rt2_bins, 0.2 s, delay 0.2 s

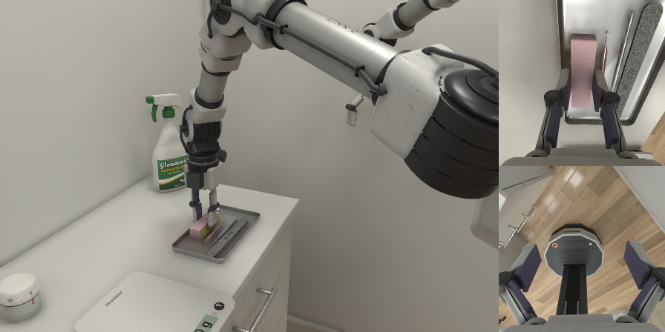R 661 -96 199, 0 0 -100, 0 -100 0, 96. L 612 370 36, 0 0 -100, -71 -70 0, 24. Camera -212 604 511, 85 -36 -38, -38 -93 1

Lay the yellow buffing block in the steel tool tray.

0 128 128 128 128 128 128 0 128 128 128 128 128 128 158
